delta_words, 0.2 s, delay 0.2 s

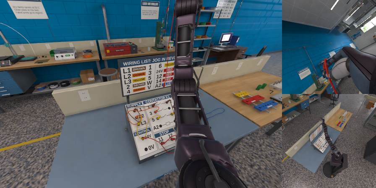R 167 -86 616, -30 -1 95, 85 -45 27, 2, tips 12 29 105, 14 50 106, 6 38 52, -9 36 47, -18 35 43. Base. Head -43 35. Camera 670, 0 58 82, 100 0 0

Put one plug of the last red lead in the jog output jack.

R right 1 tipaway 0 close 2t503511497i501490497m500500501r500500500l501499501 B485425370 E501500
